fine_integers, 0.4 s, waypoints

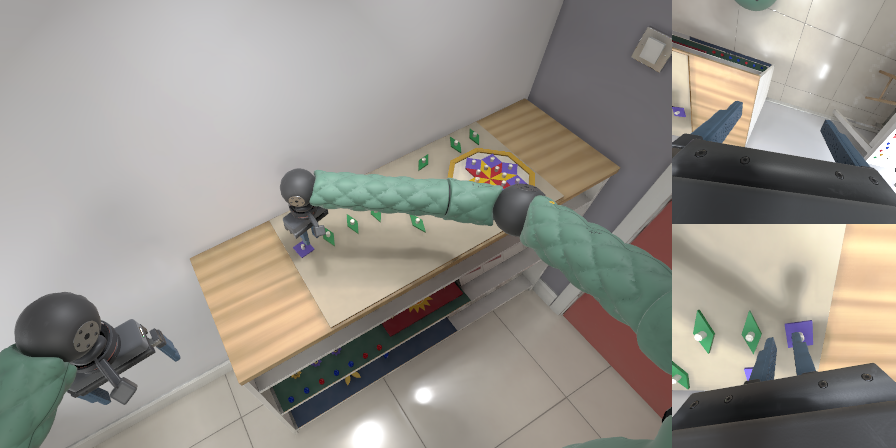R 856 -36 60, 0 0 -100, -16 99 0, 23. L 627 398 323, 0 0 -100, 0 100 0, 110. Base. Camera 263 186 990, 51 -26 -82, -55 -83 -8
85617,-3614,5989,2508,-31281,17,2289,62660,39790,32255,4,-31384,16,11000,0,0,0

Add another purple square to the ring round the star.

86407,-996,4785,2519,-31341,-15,2289,62612,39674,32326,3,-31388,23,11000,2,3,4
